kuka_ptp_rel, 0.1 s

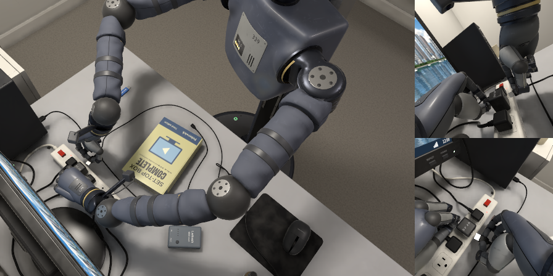R joints 75 13 -91 78 53 -80 135, 613 4 48, 9 44 -89, 52 -78 -34, 3, tips 18 33 107, 18 58 108, 7 45 63, -10 43 56, -22 42 51. L joints 79 25 -113 57 18 31 72, 680 36 64, 18 -53 -83, -44 71 -55, 0, tips 15 -40 124, 17 -51 125, 6 -44 69, -10 -41 61, -22 -40 55. Torso joints 621. Base. Camera 565 522 1028, -27 -40 -88, -89 45 7

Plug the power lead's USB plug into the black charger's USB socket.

R: PTP_REL {A1 0.09, A2 -0.19, A3 0.09, A4 -0.31, A5 0.08, A6 -0.03, A7 -0.17}
R: GRIP(0.0)
L: PTP_REL {A1 -0.02, A2 0.12, A3 0.07, A4 0.30, A5 0.01, A6 -0.19, A7 -0.11}
